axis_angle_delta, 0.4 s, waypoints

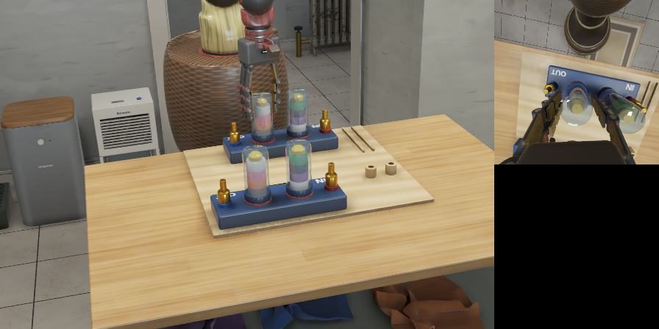R 445 -233 132, 0 0 -100, 20 98 0, 62. Base. Camera 1724 -1244 769, -72 54 -44, 62 78 -6

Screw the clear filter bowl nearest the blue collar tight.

position: -0.1 -0.1 -0.1; rotation: 0.00 -0.01 1.00 19.8; gripper: 6.2
base: 0.0 0.0 0.0
